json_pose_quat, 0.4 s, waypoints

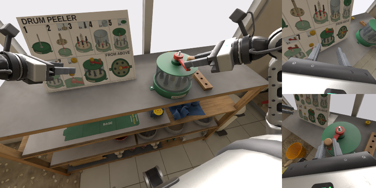R 367 -317 181, 70 44 -56, 53 -85 -1, 23. L 532 83 156, 52 -63 -57, -77 -64 0, 52. Base. Head -23 49. Camera 111 -30 415, 60 -25 -76, -39 -92 0
{"right": {"position": [0.367, -0.317, 0.181], "rotation": [0.131, -0.850, -0.241, -0.450], "gripper": 0.023}, "left": {"position": [0.532, 0.083, 0.156], "rotation": [0.198, 0.803, -0.376, 0.417], "gripper": 0.052}, "base": [0.000, 0.000, 0.000], "head": [-0.396, 0.858]}

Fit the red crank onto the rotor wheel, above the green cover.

{"right": {"position": [0.382, -0.367, 0.180], "rotation": [0.127, -0.850, -0.244, -0.450], "gripper": 0.020}, "left": {"position": [0.533, 0.083, 0.156]}}
